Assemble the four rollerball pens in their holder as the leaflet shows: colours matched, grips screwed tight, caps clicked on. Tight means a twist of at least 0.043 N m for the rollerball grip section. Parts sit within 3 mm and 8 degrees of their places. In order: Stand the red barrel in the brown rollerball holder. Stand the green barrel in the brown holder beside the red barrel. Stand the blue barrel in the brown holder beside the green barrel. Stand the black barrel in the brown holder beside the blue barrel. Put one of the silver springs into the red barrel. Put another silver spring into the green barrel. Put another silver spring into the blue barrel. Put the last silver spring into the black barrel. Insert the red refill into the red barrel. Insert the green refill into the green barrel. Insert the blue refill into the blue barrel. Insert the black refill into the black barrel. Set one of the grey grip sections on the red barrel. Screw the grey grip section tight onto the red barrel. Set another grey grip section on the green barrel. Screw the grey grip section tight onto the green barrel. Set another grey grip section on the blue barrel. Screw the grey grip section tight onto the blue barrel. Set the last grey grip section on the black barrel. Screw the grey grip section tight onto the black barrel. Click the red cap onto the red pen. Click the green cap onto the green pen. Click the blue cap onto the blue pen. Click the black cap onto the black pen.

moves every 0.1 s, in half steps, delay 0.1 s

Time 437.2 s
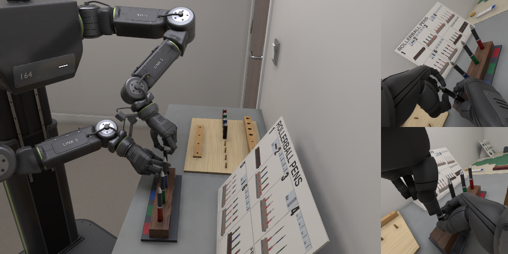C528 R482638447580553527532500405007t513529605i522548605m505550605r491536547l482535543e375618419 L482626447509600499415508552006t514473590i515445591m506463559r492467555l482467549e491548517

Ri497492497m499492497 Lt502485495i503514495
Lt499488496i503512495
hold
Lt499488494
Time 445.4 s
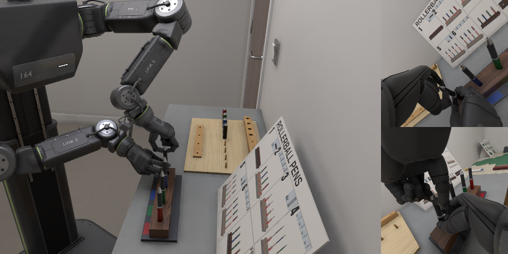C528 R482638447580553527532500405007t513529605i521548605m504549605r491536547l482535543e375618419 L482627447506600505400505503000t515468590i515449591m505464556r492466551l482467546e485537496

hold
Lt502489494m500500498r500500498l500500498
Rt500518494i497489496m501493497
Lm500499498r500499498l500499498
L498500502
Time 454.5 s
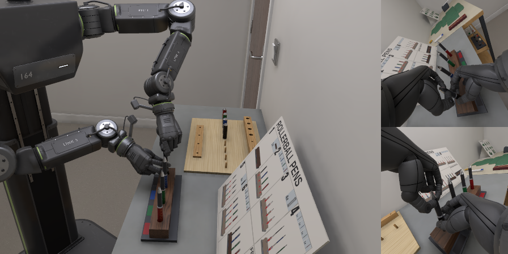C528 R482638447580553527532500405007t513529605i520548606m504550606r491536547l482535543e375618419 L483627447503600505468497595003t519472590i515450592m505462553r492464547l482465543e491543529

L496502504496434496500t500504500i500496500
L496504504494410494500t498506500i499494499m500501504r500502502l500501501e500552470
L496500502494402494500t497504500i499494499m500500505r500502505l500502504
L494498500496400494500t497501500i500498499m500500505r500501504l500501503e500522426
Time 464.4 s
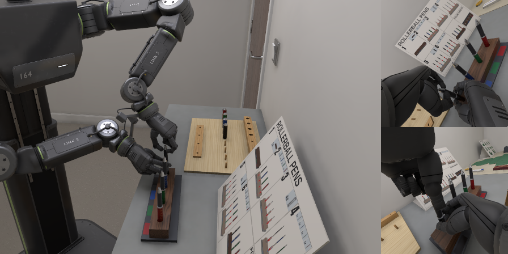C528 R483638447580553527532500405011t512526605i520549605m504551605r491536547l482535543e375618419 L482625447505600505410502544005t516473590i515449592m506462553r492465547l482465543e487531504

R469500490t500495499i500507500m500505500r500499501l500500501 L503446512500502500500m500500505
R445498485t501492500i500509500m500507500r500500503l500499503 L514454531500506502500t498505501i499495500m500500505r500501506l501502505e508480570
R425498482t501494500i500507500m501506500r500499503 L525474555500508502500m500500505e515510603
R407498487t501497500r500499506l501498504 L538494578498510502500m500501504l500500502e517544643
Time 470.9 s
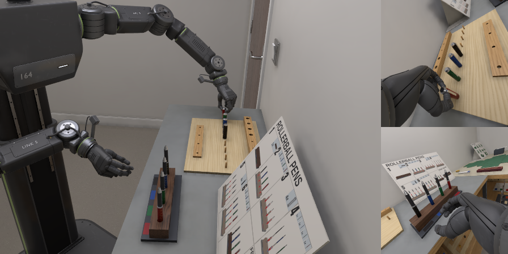C528 R454638445580553527532500405026t513520604i520558605m505559605r492534555l482533550e350619411 L538641553500600500442500581004t515473591i515450592m506463557r492467551l482467546e467553578

hold
L498496500m500500498r500500498l500499498
L498484500m500500498r500500498
L498468500
L496448498
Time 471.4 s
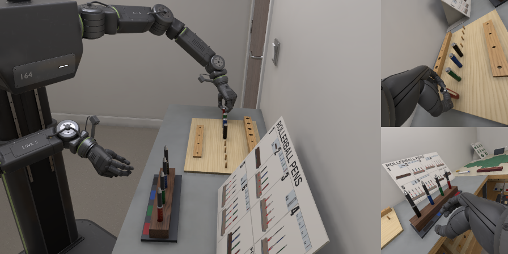C528 R454638445580553527532500405026t513520604i520558605m505559605r492534555l482533550e350619411 L538639553500600500442500581004t515473591i515450592m506463554r492467549l482466544e466552579

L494434494m500499499r500499499l500499499
L491416484
L489406473
L482414453500498500500
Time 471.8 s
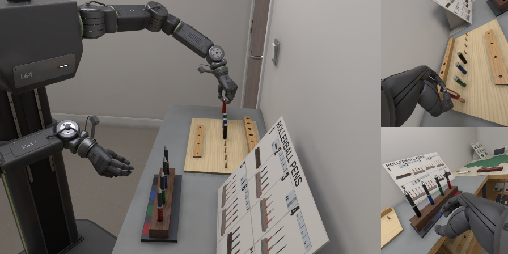C528 R454638445580553527532500405026t513520604i520558605m505559605r492534555l482533550e350619411 L537626550500600500442500581004t515473591i515450592m506462553r492466548l482465543e460550584

L474434433r499499499l500500499
L465458410
L458472392
L456480380
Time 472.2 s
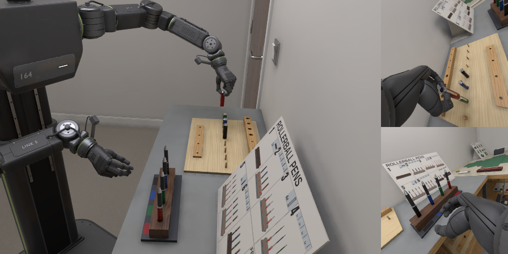C528 R454638445580553527532500405026t513520604i520558605m505559605r492534555l482533550e350619411 L532617536500600500441500581004t515473591i515450592m506462553r491465547l482465543e457549587

L453480376
L453480376498498502500
L453480376
L453482376
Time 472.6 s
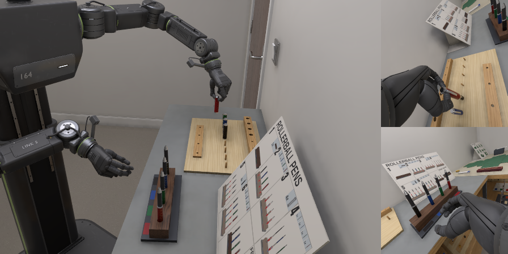C528 R454638445580553527532500405026t513520604i520558605m505559605r492534555l482533550e350619411 L524614515500600500440500580004t515473591i515450592m506462553r491465547l482465543e461549584

L453482376
L453482376
L453482376500498498500
L453482376
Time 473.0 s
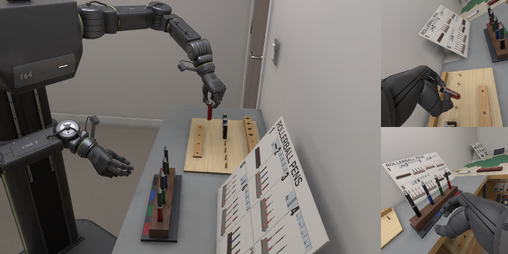C528 R454638445580553527532500405026t513520604i520558605m505559605r492534555l482533550e350619411 L517611493500600500440500580004t515473591i515450592m506462553r491465547l482465543e470549576

L453480376
L453480376
L453482376e558504413
L453482376e555504403
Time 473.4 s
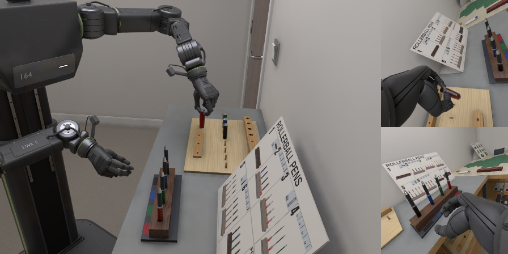C528 R454638445580553527532500405026t513520604i520558605m505559605r492534555l482533550e350619411 L509608471500600500440500580004t515473591i515450592m506462553r491465547l482465543e480551562

L454482378498498500500e551498395
L454482378
L454480378
L453480376
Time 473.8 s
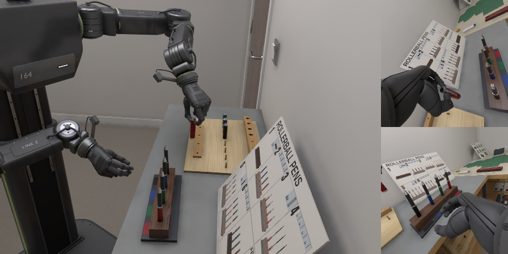C528 R454638445580553527532500405026t513520604i520558605m505559605r492534555l482533550e350619411 L501605449500600500439500579004t515473591i515450592m506462553r491465547l482465543e488551543

L452482376
L452482376
L454482378500498500500e503496372
L454482378e493494370
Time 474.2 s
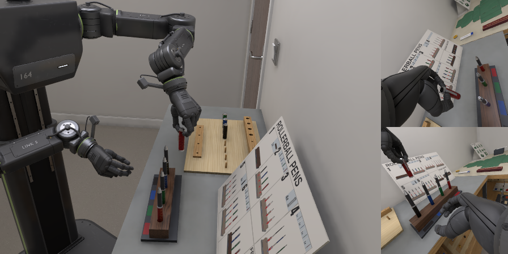C528 R454638444580553527532500405026t513520604i520558605m505559605r492534555l482533550e350619411 L493602427499600500439499579004t515473591i515450592m506462553r491465547l482465543e491552521

L456482380e486490377
L456484386498500498500
L461486396
L468496416
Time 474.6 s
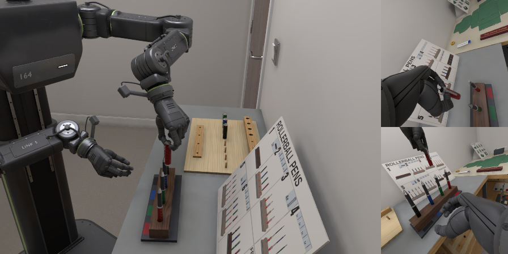C528 R454638444580553527532500405026t513520604i520558605m505559605r492534555l482533550e350619411 L486600407499600501438499579004t515473591i515450592m506462553r491465547l482465543e487550500

L475508435
L486518463
L493520482
hold
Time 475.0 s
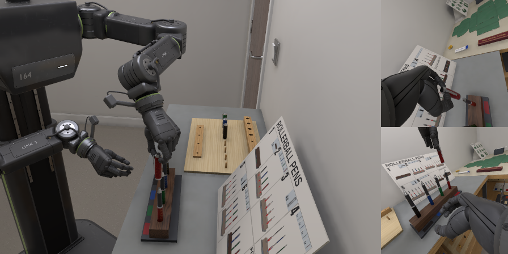C528 R454638444580553527532500405026t513520604i520558605m505559605r492534555l482533550e350619411 L482602398500600500438500579004t515473591i515450592m506462553r491465547l482465543e484552491

L500506502
L500502502
hold
hold
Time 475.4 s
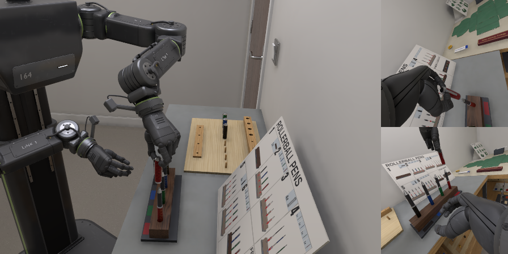C528 R454638444580553527532500405026t513520604i520558605m505559605r492534555l482533550e350619411 L482603398500600500438500579004t515473591i515450592m506462553r491465547l482465543e484553491

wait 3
L500500504
hold
hold
L498498504
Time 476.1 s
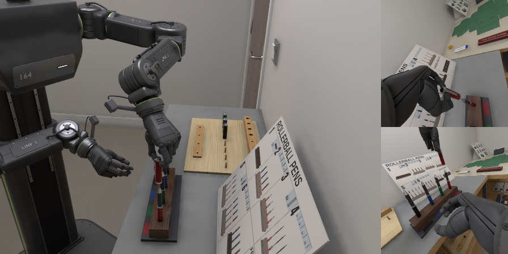C528 R454638444580553527532500405026t513520604i520558605m505559605r492534555l482533550e350619411 L483603398500600500438500579004t515473591i515450592m506462553r491465547l482465543e484553491

hold
L498498502
L498500502
L498508502502498500500
L500518504502498498500
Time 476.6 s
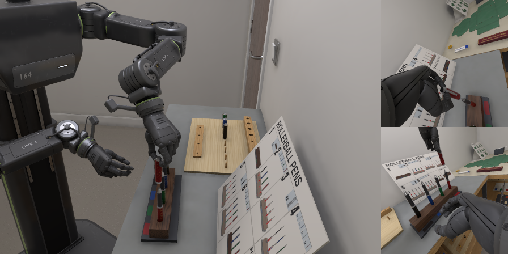C528 R454638444580553527532500405026t513520604i520558605m505559605r492534555l482533550e350619411 L483604398500600500438500578004t515473591i515450592m506462553r491465547l482465543e484553491

L500526504504500498500
L498530502504500496500
L496538500e493512490
L496546500
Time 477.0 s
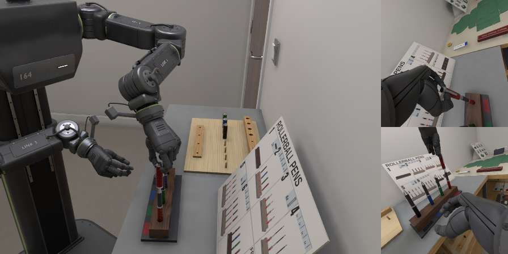C528 R454638444580553527532500405026t513520604i520558605m505559605r492534555l482533550e350619411 L483609398502600502438499578004t515473591i515450592m506462553r491465547l482465543e483556490

L496554500
L496556502
L496546502
L498536502500500498500
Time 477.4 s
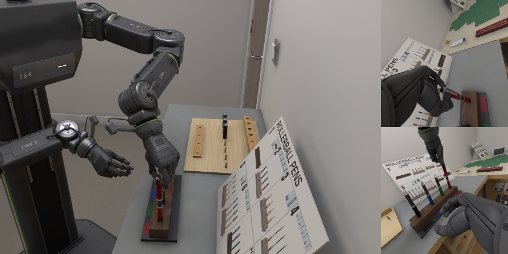C528 R454638444580553527532500405026t513520604i520558605m505559605r492534555l482533550e350619411 L482619398502600502438499578004t515473591i515450592m506462553r491465547l482465543e482560489

L498524500
L498518500
L498514500
L498516502t501483491i504518488r500499500
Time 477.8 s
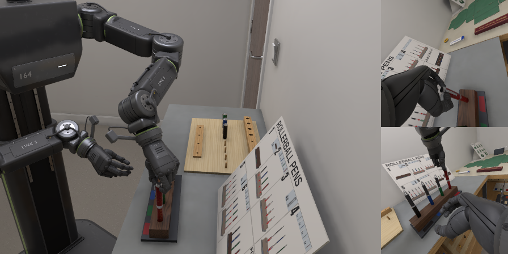C528 R454638445580553527532500405026t513520604i520558605m505559605r492534555l482533550e350619411 L482622398503600502438500578004t515473590i515450592m506462553r491465547l482465543e481562489

hold
hold
L502514502
hold
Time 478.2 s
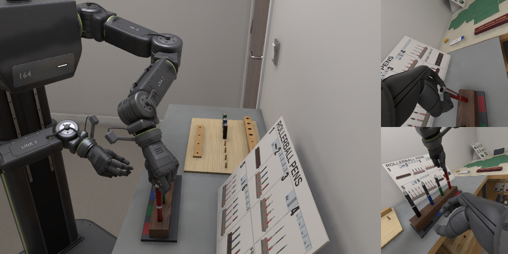C528 R454638444580553527532500405026t513520604i520558605m505559605r492534555l482533550e350619411 L482622398503600502438500578005t515474590i515451591m506462553r491464547l482465543e481563488

hold
L500512504t501487494i503514492
L500510504t500495498i501505498
L500508504t500501500i500499500
L498502502t500501500
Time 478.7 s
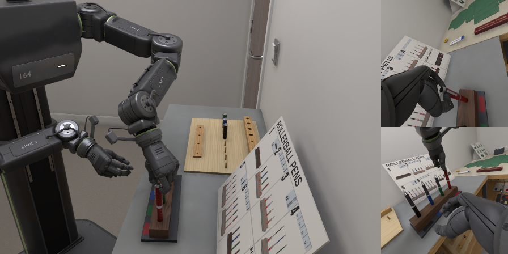C528 R454638444580553527532500405026t513520604i520558605m505559605r492534555l482533550e350619411 L482623398503600502438500578005t515474590i515451591m506462553r491464547l482465543e481563489

L498488502t500502500i500498500
L498470504t500503500i500498500
L501452510t499506500i499492500m500500501r500501501l500500501e511470509
L505444522t499506501m500501505r500501504e517462519
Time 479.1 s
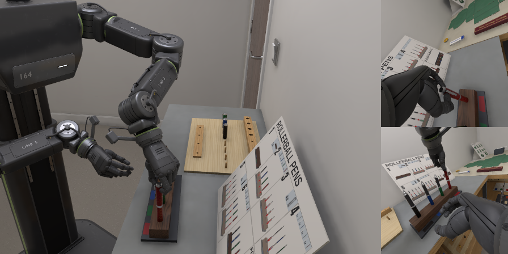C528 R454638444580553527532500405026t513520604i520558605m505559605r492534555l482533550e350619411 L483620398503600502438500578009t515477590i515448591m506462553r491464547l482465543e482561489

L514458543t499503501m500502506r500501503l500501503
L526480571500502502500m500501506r500501506l501503504
L535498596t500499500m500500505l501502505
L542508614r500501504l500500503
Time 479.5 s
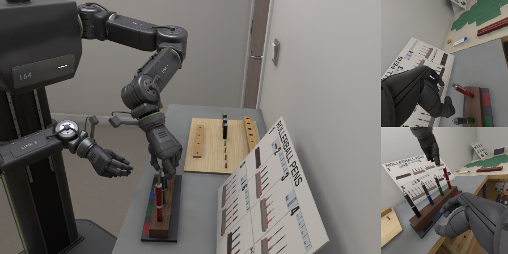C528 R454638444580553528532500405026t513520604i520558605m505559605r492534555l482533550e350619411 L486614406503600502438500578016t514481591i514441591m506464559r492466552l482467546e487557500

L544512622r500500502l500499502e524494619
L545514624l500500501
L543514626
L543514626500502502500l500500501
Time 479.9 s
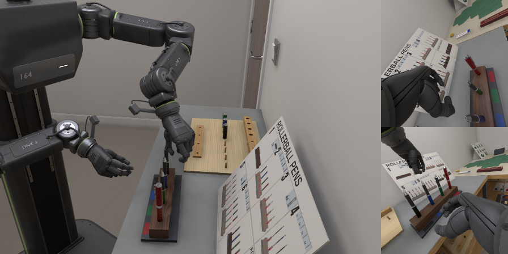C528 R454638445580553528532500405026t513520604i520558605m505559605r492534555l482533550e350619411 L494616427502600502438500579015t514480590i514441591m506463562r492466555l482467549e490557522

L545514626
L545514626e482488619
L545512624l501500501
L543512624
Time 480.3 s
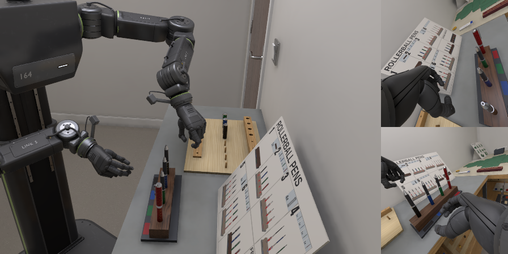C528 R454638445580553528532500405026t513520604i520558605m505559605r492534555l482533550e350619411 L502619449502600501439500579015t514480590i514441591m506463562r492466555l482467550e488555543

L543512624500502502500
L543514624
L544512622
L544512622
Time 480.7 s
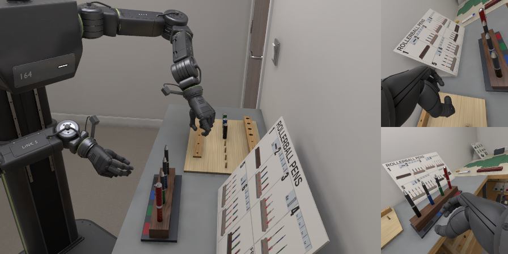C528 R454638445580553528532500405026t513520604i520558605m505559605r492534555l482533550e350619411 L510621471501600501440500580015t514480590i514441591m506463562r492466555l482467550e480553562

L542512622
L542512622500502500500
L542512622
L544512622
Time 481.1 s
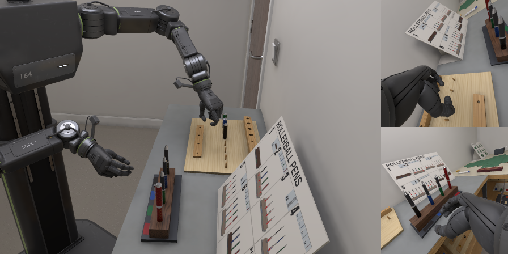C528 R454638445580553527532500405026t513520604i520558605m505559605r492534555l482533550e350619411 L518623493501600501440500580015t514480590i514441591m506463562r492466555l482467550e471551574

L544512622500500500500
L544510622
L543510624500502500500
L542510622
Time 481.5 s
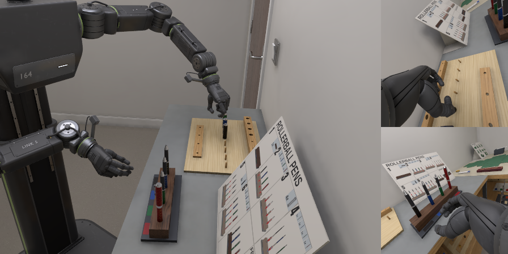C528 R454638445580553527532500405026t513520604i520558605m505559605r492534555l482533550e350619411 L527626515500600500440500580015t514480590i514441591m506463562r492466555l482467550e465550581

L540510616
L537512604
L530520585500500500500
L521528563
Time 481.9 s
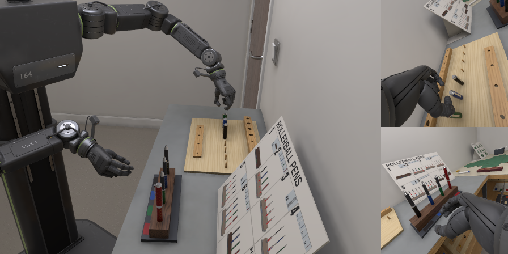C528 R454638445580553527532500405026t513520604i520558605m505559605r492534555l482533550e350619411 L534628535500600500441500581015t514480590i514441591m506463562r492466555l482467550e463550582

L510528536
L503522516
L498514504
L498508500
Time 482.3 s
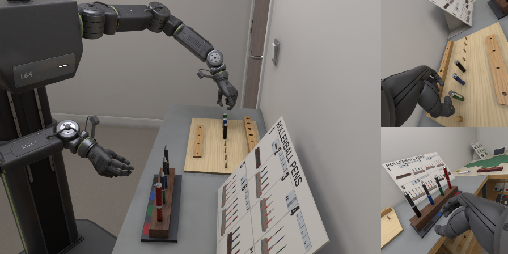C528 R454638445580553527532500405026t513520604i520558605m505559605r492534555l482533550e350619411 L537633541500600500441500581015t514480590i514441591m506463562r492466555l482467550e465551581

hold
hold
hold
hold
hold
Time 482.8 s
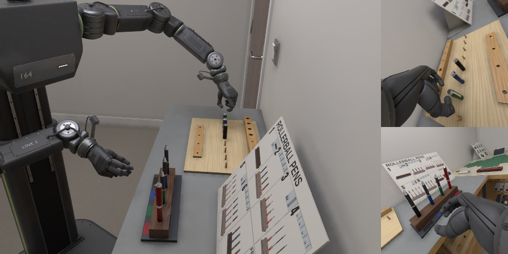C528 R454638445580553527532500405026t513520604i520558605m505559605r492534555l482533550e350619411 L537634541500600500441500581015t514480590i514441591m506463562r492466555l482467550e465551581

L496496498
L496496496
hold
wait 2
L498506498
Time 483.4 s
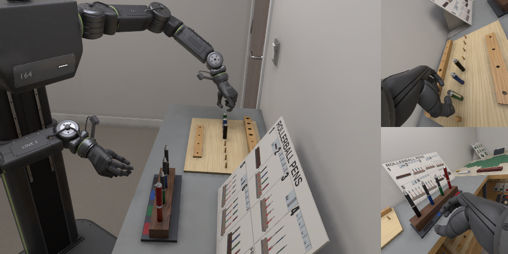C528 R454638445580553527532500405026t513520604i520558605m505559605r492534555l482533550e350619411 L536634541500600500441500581015t514480590i514441591m506463562r492466555l482467550e465551581

L500516498
L500528498
L500534496
L500530498
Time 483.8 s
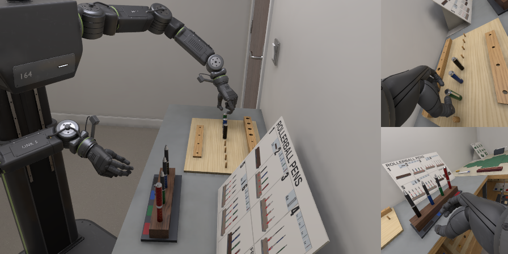C528 R454638445580553527532500405026t513520604i520558605m505559605r492534555l482533550e350619411 L537638541500600500441500581015t514480590i514441591m506463562r492466555l482467550e467553579

L498522498
hold
hold
hold
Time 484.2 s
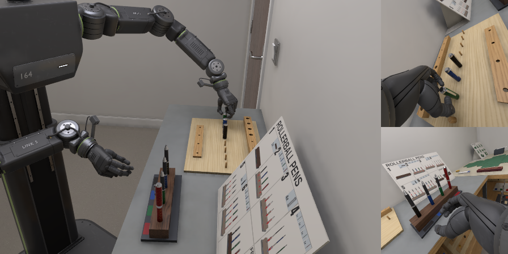C528 R454638445580553527532500405026t513520604i520558605m505559605r492534555l482533550e350619411 L537641540500600500441500581015t514480590i514441591m506463562r492466555l482467550e468554578

Lt500497500i500502500
Lt500495500i500505500
hold
Li500505500
Lt500498500i500505500
hold
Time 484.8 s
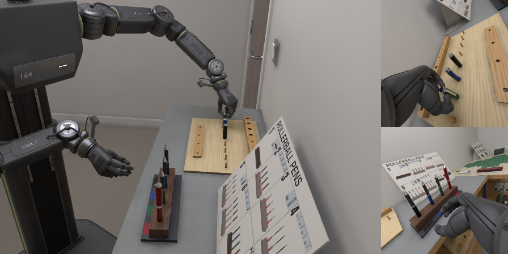C528 R454638445580553527532500405026t513520604i520558605m505559605r492534555l482533550e350619411 L537641540500600500441500581008t514475590i515447591m506463562r492466555l482467550e468554577

Lt500498500i500505500
Lt500499500i500501500
Lt501495498i501506497r500500499l500500499
Lt502488494i503511493m500500497r500500497l500500498
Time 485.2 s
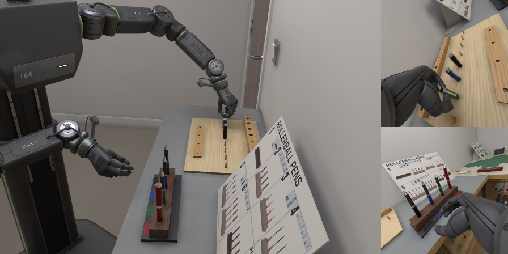C528 R454638445580553527532500405026t513520604i520558605m505559605r492534555l482533550e350619411 L537641540500600500441500581005t514475591i515450592m506463562r492466555l482467550e468554577

Lt502483490i503516489
Lt502484491l501500498
Lt502483491i500517489m500500497r500500498l501500498
Lr500500498
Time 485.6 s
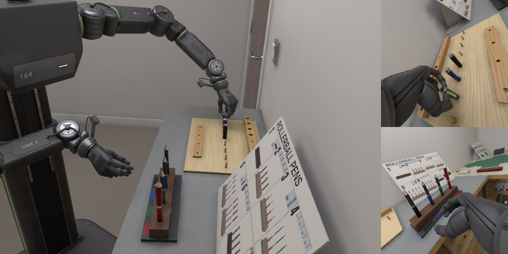C528 R454638445580553527532500405026t513520604i520558605m505559605r492534555l482533550e350619411 L537641540500600500441500581003t514473590i517450592m506463559r492466552l483467548e468554577

Lm500500497r500500498l500500498
Lm500500497r500500498l500500498
L498496500
L498486500m500500498r500500498l500500498
